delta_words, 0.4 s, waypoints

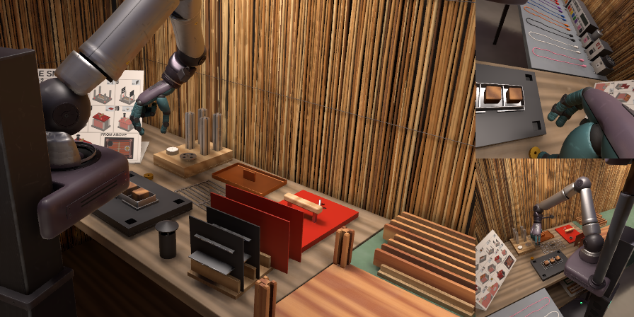R -225 477 1336, 0 100 0, -99 0 -15, 43, tips 15 18 125, 24 76 126, 6 76 125, -10 40 66, -21 39 59. Base. Camera 654, 1 39 92, 100 -2 0

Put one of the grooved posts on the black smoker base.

R right 45 up 21 away 120 cw 29 open 1t500500500i500500500m500500500r500500499l500500499 B500500500
